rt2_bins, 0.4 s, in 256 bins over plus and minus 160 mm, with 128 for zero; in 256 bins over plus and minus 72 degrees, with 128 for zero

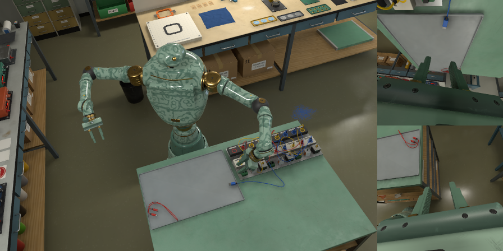R 460 -375 241, 57 41 -71, 58 -81 0, 40. L 487 454 186, 13 -57 -81, 97 24 -1, 40. Base. Camera 1387 513 1640, -61 -21 -77, -22 97 -9

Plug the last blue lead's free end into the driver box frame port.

0 128 128 128 128 128 128 163 130 119 83 128 128 129 163 128 128 128
